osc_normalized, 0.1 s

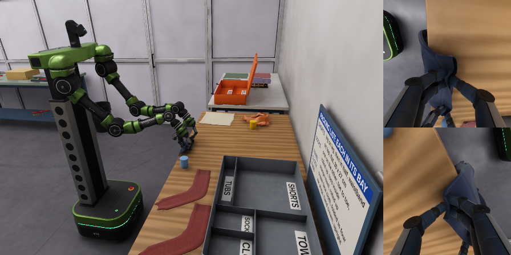R 737 -70 42, 17 11 -98, -90 43 -10, 0, tips 0 -8 145, 12 10 147, -12 6 146. L 739 49 41, 9 -21 -97, 100 -1 10, 0, tips 0 11 144, 12 -7 145, -12 -5 146. Base. Camera 1107 -1450 849, -21 88 -42, 98 21 -5

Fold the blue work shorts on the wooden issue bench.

[0.000, 0.000, 0.000, 0.000, 0.000, 0.000, 1.00, 0.000, 0.000, 0.000, 0.000, 0.000, 0.000, 0.000, 0.000, 0.000, 0.000, 0.000, 0.000, 0.000, 0.000, 0.000, 1.00, 0.000, 0.000, 0.000, 0.000, 0.000, 0.000, 0.000, 0.000, 0.000, 0.000, 0.000, 0.000]
